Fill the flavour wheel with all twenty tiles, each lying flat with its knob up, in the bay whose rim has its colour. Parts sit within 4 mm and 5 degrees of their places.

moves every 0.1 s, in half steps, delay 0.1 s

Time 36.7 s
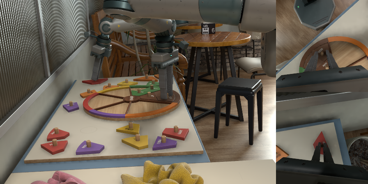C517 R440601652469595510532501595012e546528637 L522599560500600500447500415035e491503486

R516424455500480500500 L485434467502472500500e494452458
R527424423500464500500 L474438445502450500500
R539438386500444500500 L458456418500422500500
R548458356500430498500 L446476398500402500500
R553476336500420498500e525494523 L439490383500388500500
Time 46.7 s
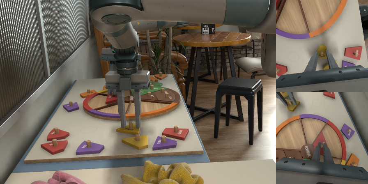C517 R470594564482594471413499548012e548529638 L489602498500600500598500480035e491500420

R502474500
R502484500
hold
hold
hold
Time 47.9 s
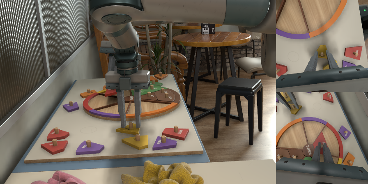C517 R469587565482594470413499549012e548524639 L489602498500600500598500480035e491500420

R483476607500520498500
R478488637500526500500
R475494655500530500500e544490542
R473496663500530500500
R473496665500530500500
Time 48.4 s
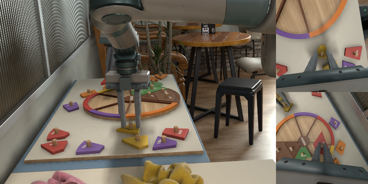C517 R466581585479594473420500560012e554521645 L489602498500600500598500480035e491500420

R473500665502530500500
R473518665502532500500
R473538665502532500500
R473544667502530500500
R473540663502526500500
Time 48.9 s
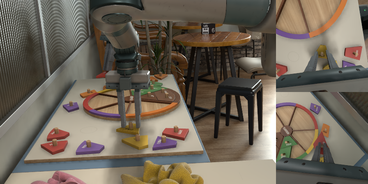C517 R460583618475594477434500575012e560521651 L489602498500600500598500480035e491500420

R478536647502522500500
R481534621502516502500
R488534586502512502500
R492534554
R497534528
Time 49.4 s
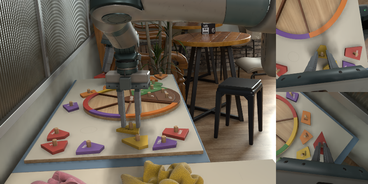C517 R455591645472594481445501584012e559525649 L489602498500600500598500480035e491500420

R500534510
R502532502
R502530498
R502524498
R500516498
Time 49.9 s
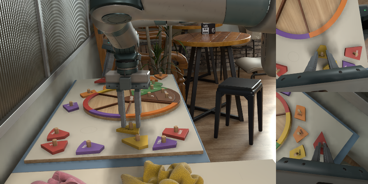C517 R454598649471594482447500585012e558529648 L489602498500600500598500480035e491500420

R502510498
hold
hold
R502504498500500500524
hold
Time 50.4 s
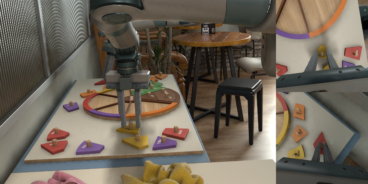C517 R454601649471594482447500585012e558530647 L489602498500600500598500480035e491500420

hold
R502498498500500500500
hold
R504492498
R502486498
R502474500
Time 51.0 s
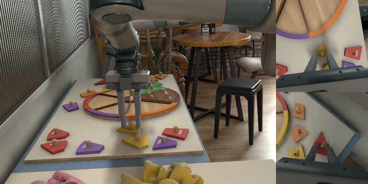C517 R454601649471594482447500584036e558530647 L489602498500600500598500480035e491500420

R502464500
R502458498
R502460498
R502472498
R502484498
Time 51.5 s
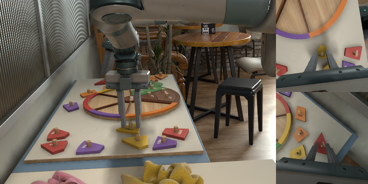C517 R454595649471594482447500585036e558527648 L489602498500600500598500480035e491500420

hold
hold
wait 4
R502496496
hold
hold
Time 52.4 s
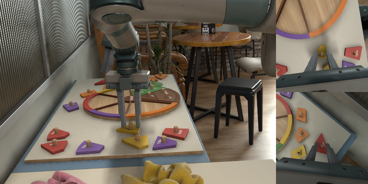C517 R454594649471594482447500585036e558526648 L489602498500600500598500480035e491500420

hold
R504502498507500488500
R504506500513500479500
R502514498513500481500
R502522498
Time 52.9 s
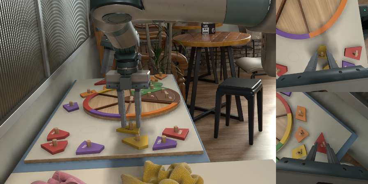C517 R454594649477596485446500584036e555525646 L489602498500600500598500480035e491500420

R504526500
R504526500502500498500
R504522500
R504520498
R502514498
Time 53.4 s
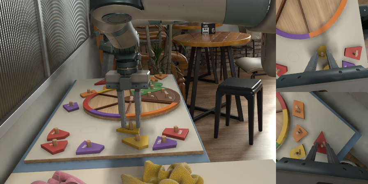C517 R454600649481597488446500584036e551526642 L489602498500600500598500480035e491500420

hold
R502502498
hold
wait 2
R502498498500500500464
hold
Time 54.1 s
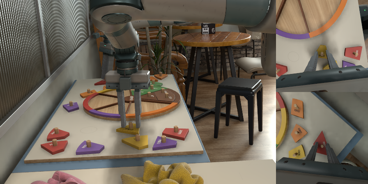C517 R454601649481597488446500584036e551528642 L489602498500600500598500480035e491500420

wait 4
R504496498
R504494498 L502496498
R504480496 L502480498
R504454492 L504456496
R507432472500496500500 L508434490e511462488
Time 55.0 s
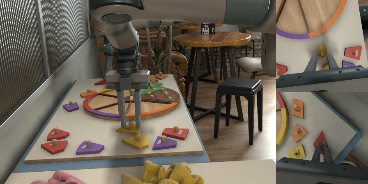C517 R454601649481597488447500584012e551527642 L489601498500600500598500480035e491499420

R512420444500490500500 L517424481e517454477
R518430407500482500500 L527432469
R524446373500476500500 L538452456
R527466351500472500500 L544472448
R529482339498468498500e494492494 L546486444
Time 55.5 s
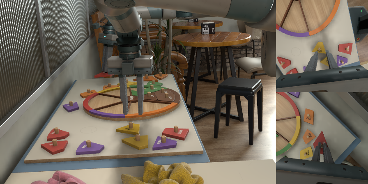C517 R456589637481597487440499580012e554521645 L492589494500600500598501480035e495492414

R531492333498468498500 L549494442
R531496331498468498500 L549498442498502498500
R531498331498468500500 L549498442
R531498331498468500500 L549500442e526502449
R531500333498468500500 L549502442
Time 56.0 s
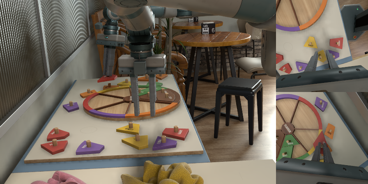C517 R462586605485598484425499566012e553520644 L501588483500600500598500480035e500492403

R531498333498470498500 L549510442
R529502345498474498500 L544518446
R526508363498480500500 L540526452
R521516395500486500500 L532532463
R515524429 L523532477
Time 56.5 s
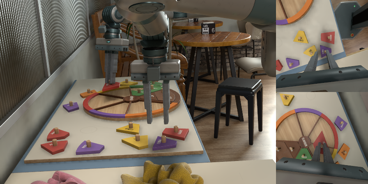C517 R467587574489598481414500551012e545521635 L510590472500600500598500480035e505494392

R510522458 L515528487
hold
hold
hold
hold
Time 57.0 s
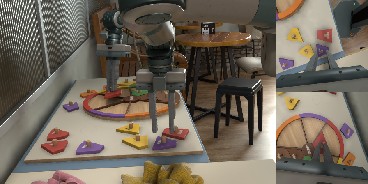C517 R469591564490598481412500548012e542524632 L512595468501600500598499480035e506498389

hold
hold
hold
R502500504
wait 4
R504510500 L502510502500502502500
